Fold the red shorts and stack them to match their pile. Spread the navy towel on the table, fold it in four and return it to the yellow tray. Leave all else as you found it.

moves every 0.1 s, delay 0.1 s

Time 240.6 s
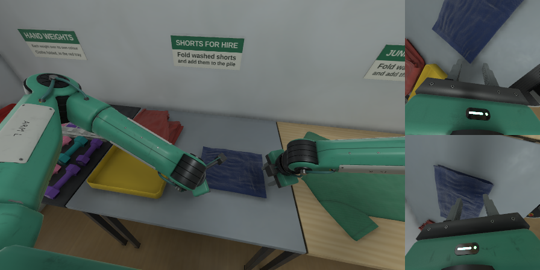C543 R563640342492595532522533408051e643547289 L502639338515589543531537413049e412556343 E509543

R498499524494484498500 L509499502497486494503
R496499525495484498500 L511500501497486495500
R495499526495484498503 L513499501497487495500
R494499527494483498500 L514500501497487495500
R492500527494484499500 L514500502497486495500
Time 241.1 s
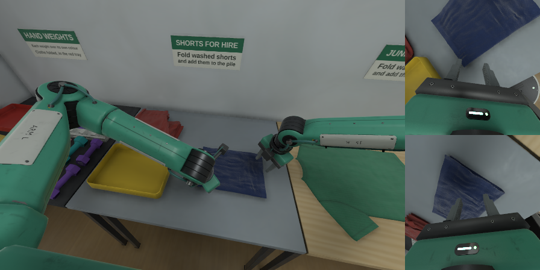C543 R562639358489598517551520416054e636546297 L508638339515590540557526422052e415561344 E509543

R491500526495484499500 L515500501496487495500e514508503
R491499525495484498500e475506522 L515499501497487495503e515506502
R490499523495485498500 L514499501497487495500
R489498521496485498503 L513499501497487495500
R489500517496486499500 L511500501498488496500
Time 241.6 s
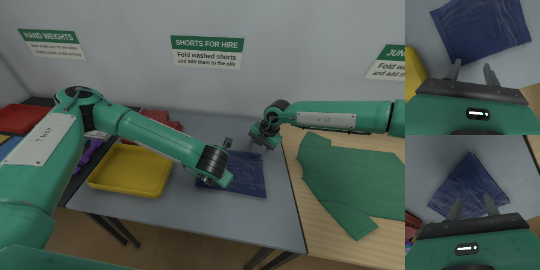C543 R557639372488599502573510433054e624549308 L516638340513591538577515438055e422565345 E509543

R488499515496487499500 L511500502498489497500
R488500514497488499500 L510501502498490497500
R488500513497489499500 L510501501499490497503
R489500513497490499500 L508501501499490498500
R488501512497490500500 L508501501499491498500
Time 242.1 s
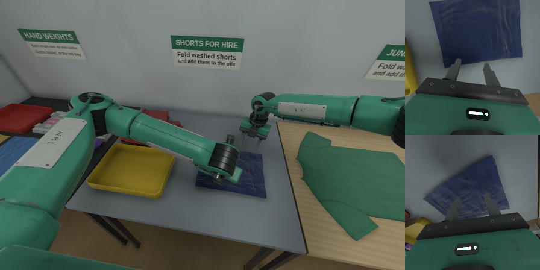C543 R551640381491599493587504452057e612554316 L522639342511592537589508455058e428570346 E509543

R488502511498490500500 L508501502499492498500
R489501510498491500503 L508502502499492498500
R489501509498492499500 L507502501499492498500
R489502508498492499500 L506502500499492499500e510503500
R489501508498492499500 L506501501499493499500e509503500
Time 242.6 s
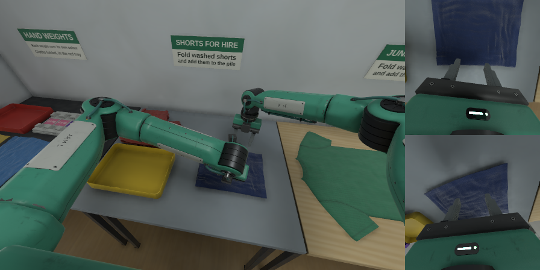C543 R545641387493599486594502467060e601558321 L526640343508593537595504469058e434573346 E509543

R490501507498493500500 L506502501499494499500e507504500
R490502505498493500500 L505502500499494498500e504504500
R491501504498494500500 L504501501499494498500e503503500
R491500504499494500500 L504501501499495499500e505506499
R492500503499495500500 L504501500499496499500e505506499
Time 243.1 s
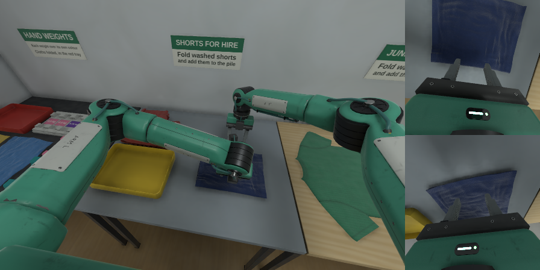C543 R540642391496598481598500480060e591561325 L529642344506593535598501481058e437574346 E509543

L503500499500497499500e503502500
hold
hold
hold
R499503498 L499503500
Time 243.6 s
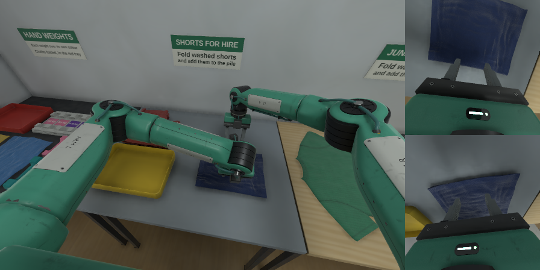C543 R538642392497598480599500485060e587562325 L531642344505594535599500485058e439575346 E509543

R499507497 L500507500
R499510496 L500510499
R500511496 L501512499
R500513496 L500514499
R499515496 L500515499
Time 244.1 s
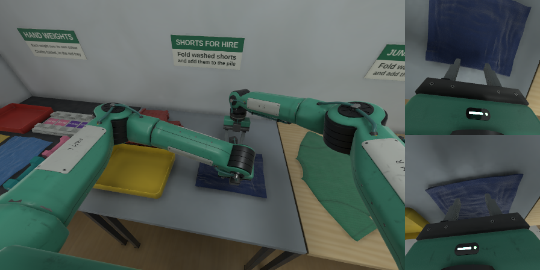C543 R538647391497598480599500485060e587564325 L531646344505594535599500485058e439578346 E509543

R499516496 L500516500
R499517496 L500517500
R500516497 L500517499
R500516497 L500516499
R500515497 L500514499
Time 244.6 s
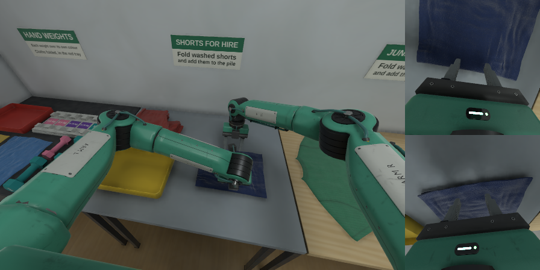C543 R537655390497598480599500485060e587570325 L531654344505594535599500485058e440583345 E509543

R500513497 L500513499
R500510498 L499510499
R500508499 L499509499
R500507499 L500507499
R500506499 L500506499
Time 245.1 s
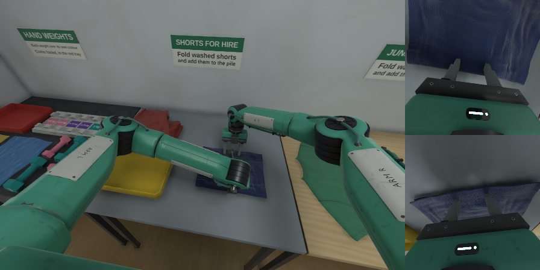C543 R537662389497598480599500485060e585574325 L531662344505594535599500485058e440587344 E509543

R500506499 L500505499
R500506498 L500506499
hold
hold
R500505499500500500493 L500505499499500501495
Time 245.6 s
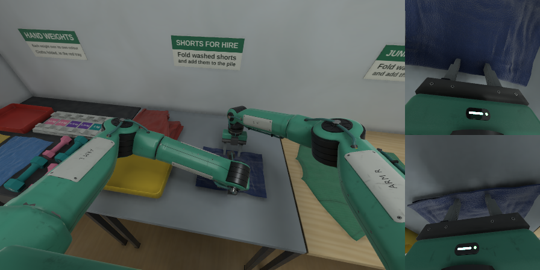C543 R538664390497598480599500485060e585576326 L531664345505593536599500485058e441589344 E509543

hold
hold
hold
R500504498499499500493 L499505499499500500492
hold
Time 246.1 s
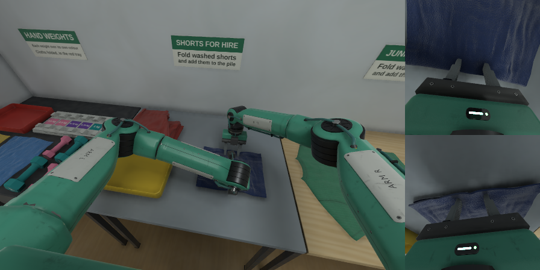C543 R538664390497598481599500485053e584576326 L531664345505593535599500486053e441588344 E509543

R500504498500500500493 L499505499500500500493
Re496500501
R500504498500500500493 L499505499500500501493
hold
R500504498500500500493 L499505499499500500493
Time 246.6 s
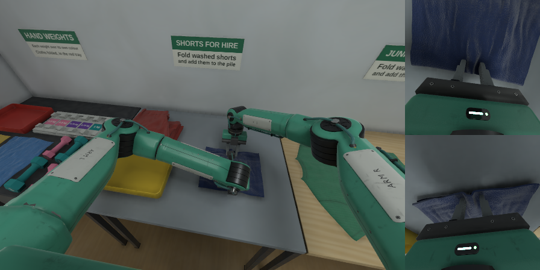C543 R538665390497598481599500485033e584575326 L531664345505593536599500486033e441589344 E509543

hold
R500504498499500500492 L499505499499500500493
hold
R500504498500500500492 L499505499500500501492
hold
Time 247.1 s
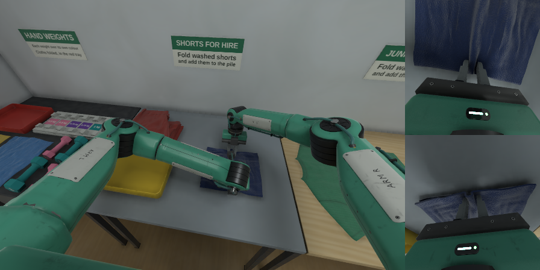C543 R538665390497598480599500485020e584575326 L531664345506593535599500486021e441589344 E509543

R500504498500500500492 L499505499499500501493
hold
R501504499499500500494 L499504499499500500494
R501504498499500500494 L499504499500500500494
R501504498500500500495
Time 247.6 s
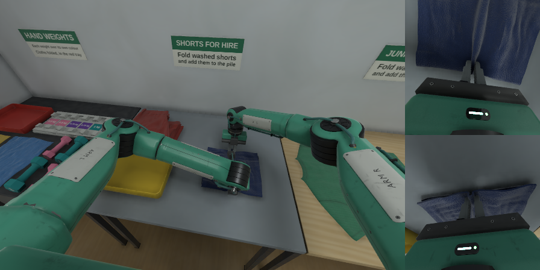C543 R537665390497598480599500485011e584575326 L531664345505593535599500486008e441589344 E509543

R501504499500500500495
R501504499500499500495
hold
hold
hold
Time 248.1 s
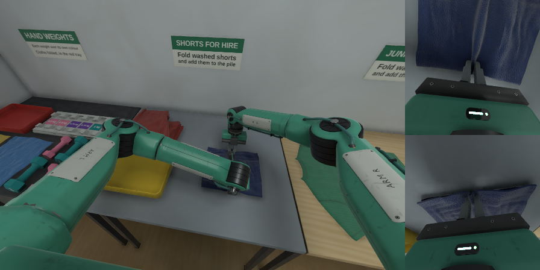C543 R537665390497598480599500485010e584575326 L531664345505593536599500486009e441589344 E509543

R502500498 L499501499
R502495498 L498496499
R502491499 L498491499e499493502
R500486499 L499487499e500489503
R500483498 L500484499
R500481498 L500482498
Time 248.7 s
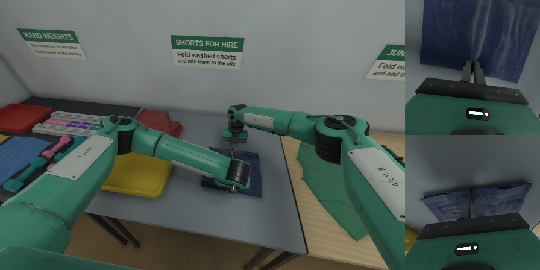C543 R538661389497598480599500485010e585572325 L531661344505593535599500485008e440586344 E509543

R500480499 L500481498
R499479499 L500480499
R499479499 L500479499
R500478499 L499478499
R500478499 L499478498
